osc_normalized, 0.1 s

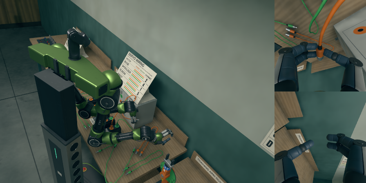R 394 -549 256, 84 -53 -11, 10 -5 99, 30, tips 0 -24 129, 12 23 130, -12 23 130. L 401 -227 191, 20 -18 -96, 83 55 7, 11, tips 0 14 126, 12 -14 130, -12 -14 130. Base. Camera -630 -850 1359, 69 43 -59, 59 -80 11

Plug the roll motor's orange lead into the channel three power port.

[0.000, 0.000, 0.000, 0.000, 0.000, 0.000, 0.52, 0.000, 0.000, 0.000, 0.000, 0.000, 0.000, 0.000, 0.000, 0.000, 0.057, 0.150, 0.065, -0.004, -0.022, 0.074, 1.00, 0.000, 0.000, 0.000, 0.000, 0.000, 0.000, 0.000, 0.000, 0.000, 0.000, 0.000, 0.000]
